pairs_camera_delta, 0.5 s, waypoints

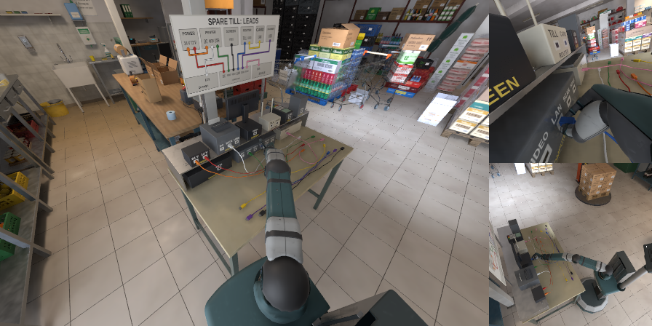R 134 -118 1197, -51 0 86, 80 -37 47, 1, tips 13 35 124, 16 63 126, 6 39 71. Base. Head -28 42. Camera 766, 0 -74 -67

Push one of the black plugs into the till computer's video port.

position x=-1 y=+0 z=+0 rotation rx=+0.0 ry=+0.1 rz=+0.0 grip=+15 thumb thumb_x=+2 thumb_y=-10 thumb_z=+1 index index_x=+0 index_y=+6 index_z=+0 middle middle_x=+0 middle_y=+3 middle_z=+3
